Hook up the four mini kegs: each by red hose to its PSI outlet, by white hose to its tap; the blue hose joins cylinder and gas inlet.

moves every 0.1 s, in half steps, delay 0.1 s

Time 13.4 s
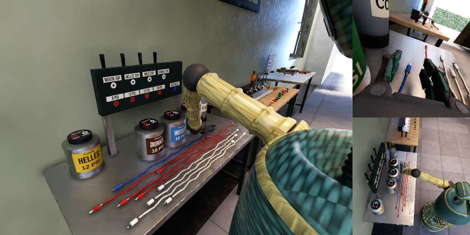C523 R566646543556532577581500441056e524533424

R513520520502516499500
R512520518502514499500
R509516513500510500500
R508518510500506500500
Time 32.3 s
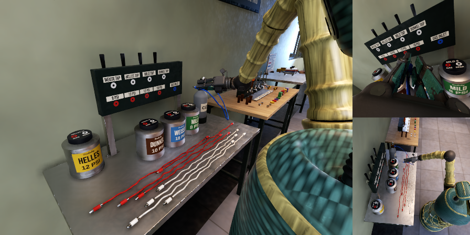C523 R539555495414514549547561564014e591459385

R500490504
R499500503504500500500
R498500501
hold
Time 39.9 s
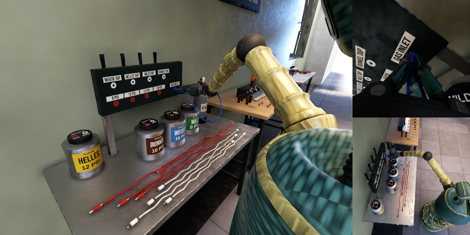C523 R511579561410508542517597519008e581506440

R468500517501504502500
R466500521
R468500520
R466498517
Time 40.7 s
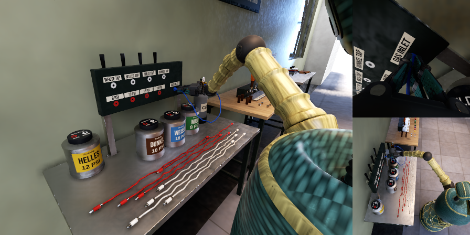C523 R510579562410508542517597519008e580507440

R489498501500500500500
R497498499
R500498496
R500498496
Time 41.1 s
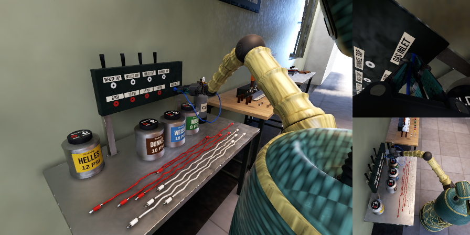C523 R510579562410508542517597519008e580506440

R500498496500498500524
R503498496
hold
hold
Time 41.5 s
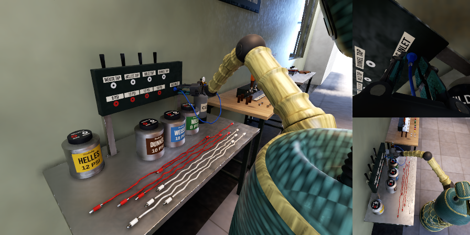C523 R511579562410507542517597519032e581506440

hold
R507496496
R518494492
R540490485
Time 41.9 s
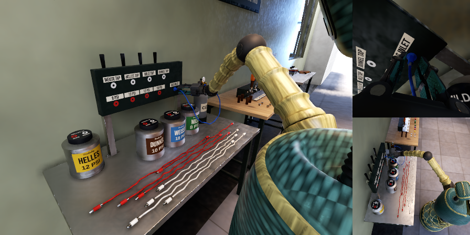C523 R512578562410507542517597519032e581506440

R558488477
R575482466493502499500
R582480455479506500500e551440460
R583478443462516498500e546424443
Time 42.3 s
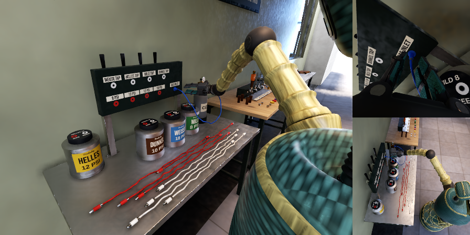C523 R526576556410509543517597515032e588500436

R580484438447524495500
R576488435437532494500
R573494437432540489500
R575498441438548486500
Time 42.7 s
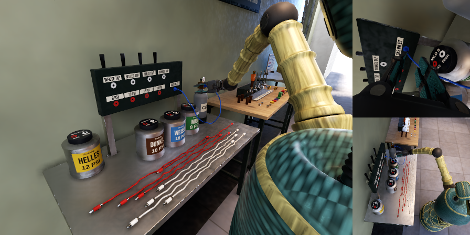C523 R543573543420530552518595473032e594482421

R577498441446556484500
R578496439458562486500
R576494440469564490500
R575494441480568493500
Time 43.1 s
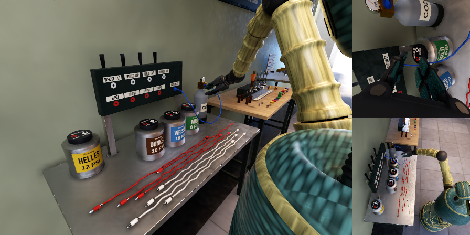C523 R559573530448556564505577436032e583469400

R575496441486572496500
R575496438492574502500
R574496439496572509500
R569502443495570516500
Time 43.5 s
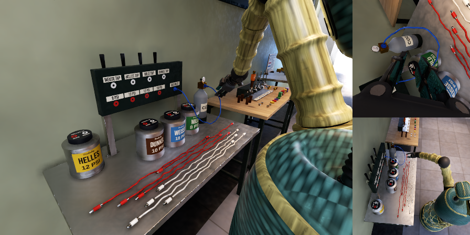C523 R575572517484562577470571436032e567464381

R559512449495570523500
R536532457488566532500
R509552467481562536500
R492566482475554537500e603480546
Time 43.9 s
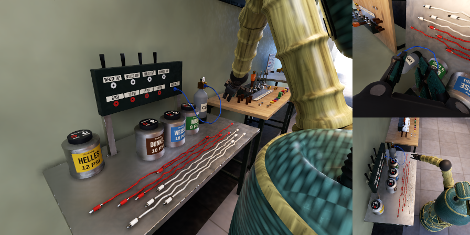C523 R585576506508567574430557457032e562462372

R477574488469546540500e614490565
R470578487464538538500e624502580
R470578487457534538500e625514591
R471574489455524527500e603526592
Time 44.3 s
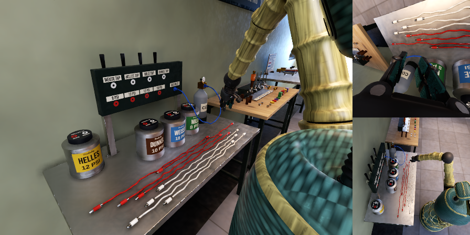C523 R581592503509584553407525475032e584461384

R474568489457508510500e567536584
R477558492466488489500e514536567
R484544493475470468500e460532547
R487536493480458456500e423530531
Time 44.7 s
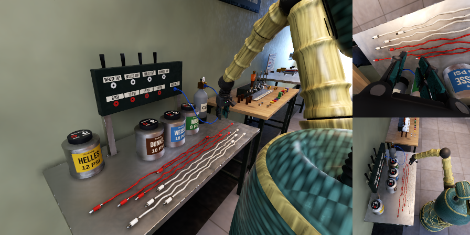C523 R576606502508596527406517471032e597467401

R493534495485454451500e406530520
R494534497486454450500
R491534496486454450500
R488534495484452450500
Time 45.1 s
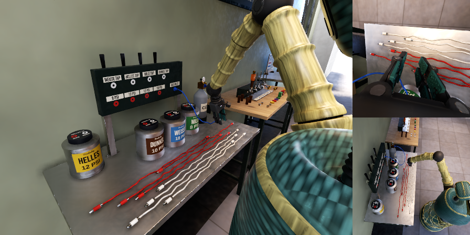C523 R574614501534591522432541439032e579474406

R488534495484452450500
R489534497486454450500
R489532497486454450500
R489532497486454450500
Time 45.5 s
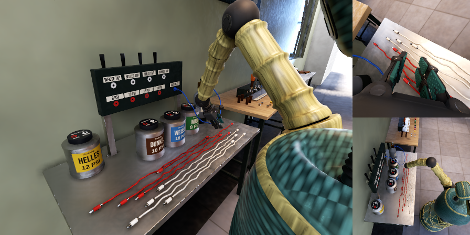C523 R572622500557577528475549417032e556484407

R492532498486454450500e397562484
R489532497485452451500e413560487
R489532497485452451500e418562484
R489532497486454450500e409570475
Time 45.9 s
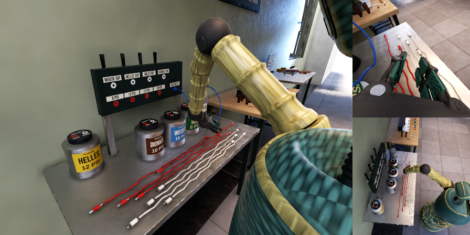C523 R569629500569558543523539411032e534496405

R487534498485452449500e408576471
R483532502486456453500e442562491
R480532509488460458500e481544520
R468532529491470466524e496540534
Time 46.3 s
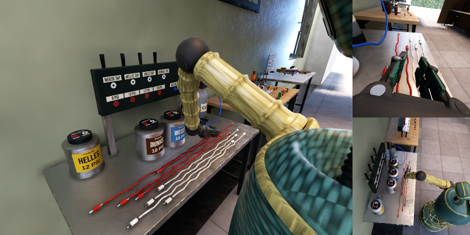C523 R566636500569539561561514422032e518510401

R454532548494482476500e493548536
R449532560497490486500e493552536
R454532562498498496500
R469530551
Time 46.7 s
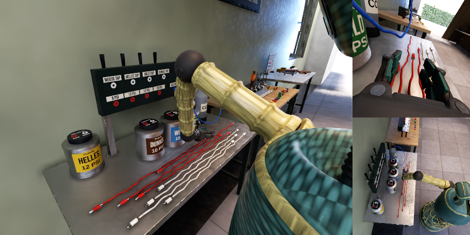C523 R557643510567531568572499430056e517520409

R484524534
R497516515
R500504504
hold
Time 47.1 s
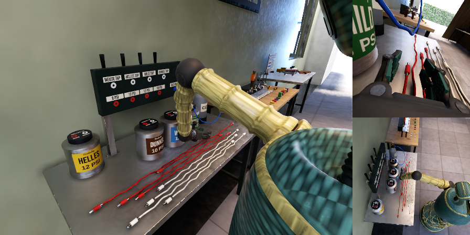C523 R554648517567532567571500429056e518527415

hold
R507508508500498500464
R514516517502496499500
R517520518500496500500
R510516515500496500500
